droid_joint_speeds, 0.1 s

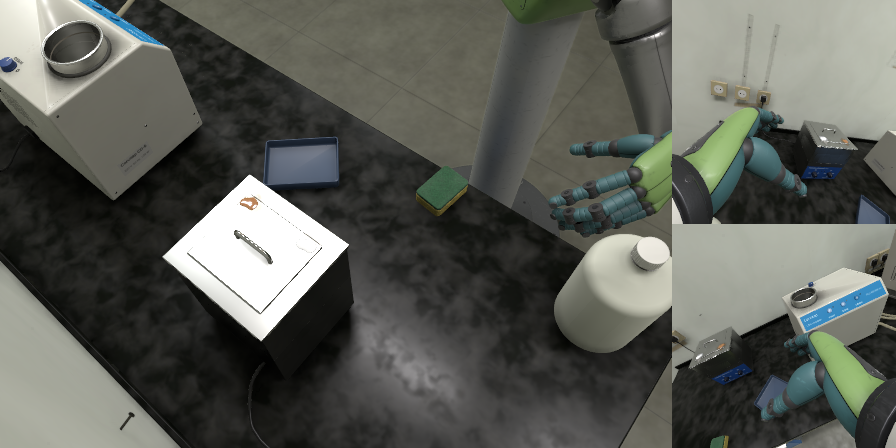R joints 50 30 -16 112 67 -85 67, 548 -100 405, -7 81 -59, 100 2 -8, 96, tips 15 -12 123, 21 106 124, 4 106 125, -13 107 122, -28 104 102. L joints -17 35 89 130 85 -87 44, 276 528 408, 71 -45 -54, -64 -73 -24, 96, tips 15 12 123, 21 -106 124, 4 -106 125, -13 -107 122, -28 -104 102. Camera 615 850 1000, -6 -50 -86, -96 25 -8

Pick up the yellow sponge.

[0.00, 0.00, 0.00, 0.00, 0.00, 0.00, 0.00, 0.00, 0.000, 0.000, 0.000, 0.000, 0.000, 0.000, 0.000, 0.000, 0.000, 0.000, 0.000, 0.000, 0.000, 0.000, 0.000, 0.05, -0.25, -0.31, 0.02, 0.14, 0.12, -1.05, 0.00, 0.000, 0.000, 0.000, 0.000, 0.000, 0.000, 0.000, 0.000, 0.000, 0.000, 0.000, 0.000, 0.000, 0.000, 0.000]
